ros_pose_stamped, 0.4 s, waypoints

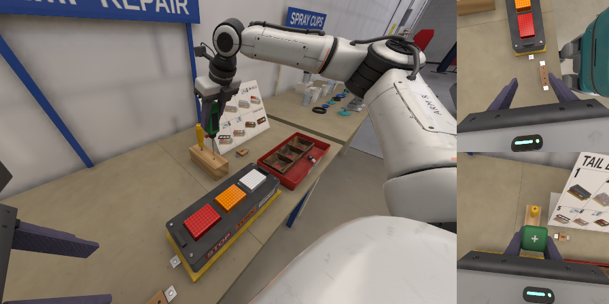R 579 -274 231, 38 5 -92, 14 -99 0, 42. L 322 84 180, 5 -29 -95, -99 -15 0, 84. Base. Camera 142 -50 474, 65 -45 -61, -57 -82 0
right_pose: {position: {x: 0.5788, y: -0.2744, z: 0.2306}, orientation: {x: -0.979, y: -0.066, z: -0.193, w: 0.014}}
right_gripper: {position: 0.0418}
left_pose: {position: {x: 0.3221, y: 0.0838, z: 0.1797}, orientation: {x: 0.750, y: -0.644, z: 0.114, w: 0.098}}
left_gripper: {position: 0.0841}
base: {forward: 0.0000, left: 0.0000, turn_left: 0.000}

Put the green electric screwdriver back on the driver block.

right_pose: {position: {x: 0.5783, y: -0.2735, z: 0.2057}, orientation: {x: -0.979, y: -0.066, z: -0.194, w: 0.014}}
right_gripper: {position: 0.0328}
left_pose: {position: {x: 0.3218, y: 0.0839, z: 0.1797}, orientation: {x: 0.750, y: -0.644, z: 0.114, w: 0.098}}
base: {forward: 0.0002, left: -0.0001, turn_left: 0.000}
